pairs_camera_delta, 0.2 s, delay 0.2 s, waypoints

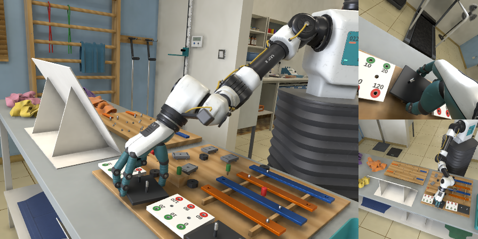R -77 142 575, -7 97 24, -88 5 -47, 76, tips 15 5 125, 23 96 127, 7 94 125, -10 40 60, -21 40 55. Base. Camera 315, 7 -97 -24

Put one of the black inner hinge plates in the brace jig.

position x=+13 y=-40 z=+0 grip=-15 thumb thumb_x=+0 thumb_y=+17 thumb_z=+0 index index_x=+0 index_y=-2 index_z=+1 middle middle_x=+0 middle_y=-12 middle_z=-1 ring ring_x=+0 ring_y=+1 ring_z=-3 little little_x=+0 little_y=+1 little_z=-2 | base forward=+0 left=+0 turn_left=+0.0
